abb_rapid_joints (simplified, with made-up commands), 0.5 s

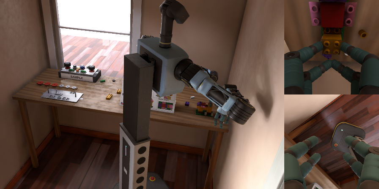R joints 43 73 -68 131 64 -81 -141, 333 -252 1002, 0 0 -100, -95 -32 0, 46, tips 19 -31 131, 19 31 131, -19 31 131, -19 -30 131. L joints 57 10 -79 52 62 -65 -88, 562 55 896, 11 -12 -99, 63 77 -2, 24, tips 18 20 130, 19 -20 130, -19 -5 126, -19 5 126. Torso joints 865. Base. Camera -703 -1118 1904, 43 75 -50, 88 -47 5
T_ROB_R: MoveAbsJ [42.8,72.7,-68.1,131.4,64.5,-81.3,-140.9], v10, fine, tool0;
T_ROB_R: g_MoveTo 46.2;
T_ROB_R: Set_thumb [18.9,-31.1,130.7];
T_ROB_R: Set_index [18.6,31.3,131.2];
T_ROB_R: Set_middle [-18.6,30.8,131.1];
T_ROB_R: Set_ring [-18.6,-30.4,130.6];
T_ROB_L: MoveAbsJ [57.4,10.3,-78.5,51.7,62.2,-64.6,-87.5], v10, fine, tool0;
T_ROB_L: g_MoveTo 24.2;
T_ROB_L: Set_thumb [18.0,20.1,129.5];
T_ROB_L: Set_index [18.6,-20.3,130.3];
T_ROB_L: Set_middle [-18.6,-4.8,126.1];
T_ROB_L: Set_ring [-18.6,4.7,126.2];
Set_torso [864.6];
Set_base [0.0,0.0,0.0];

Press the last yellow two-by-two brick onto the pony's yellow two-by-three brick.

T_ROB_R: MoveAbsJ [42.8,72.7,-68.1,131.3,64.5,-81.3,-141.0], v10, fine, tool0;
T_ROB_R: g_MoveTo 45.8;
T_ROB_R: Set_thumb [18.8,-31.5,130.7];
T_ROB_R: Set_index [18.6,31.6,131.1];
T_ROB_R: Set_middle [-18.6,30.4,130.7];
T_ROB_R: Set_ring [-18.6,-30.0,130.6];
T_ROB_L: MoveAbsJ [56.7,18.1,-81.3,63.4,62.4,-64.6,-82.7], v100, fine, tool0;
T_ROB_L: g_MoveTo 9.6;
T_ROB_L: Set_thumb [18.1,-10.4,113.9];
T_ROB_L: Set_index [18.6,24.2,100.1];
T_ROB_L: Set_middle [-18.6,23.9,103.7];
T_ROB_L: Set_ring [-18.6,-24.0,103.8];
Set_base [-0.1,0.1,0.0];
